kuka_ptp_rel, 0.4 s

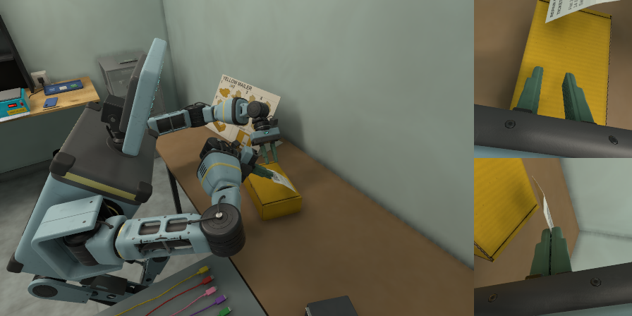R joints 134 17 -87 111 37 -103 -3, 604 -46 178, 86 -16 -48, 49 5 87, 0. L joints 120 32 -68 75 109 -72 -43, 653 92 131, 10 -70 -71, -99 -13 -1, 26. Torso joints 244. Base. Camera 386 -755 783, 12 80 -59, 98 -17 -3

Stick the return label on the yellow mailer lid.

R: PTP_REL {A1 -0.18, A2 -7.69, A3 -0.49, A4 -6.14, A5 0.02, A6 -0.19, A7 0.51}
L: PTP_REL {A1 -0.12, A2 -0.02, A3 -0.02, A4 -0.07, A5 -0.01, A6 0.05, A7 -0.09}
SET_torso({t1 0.8})
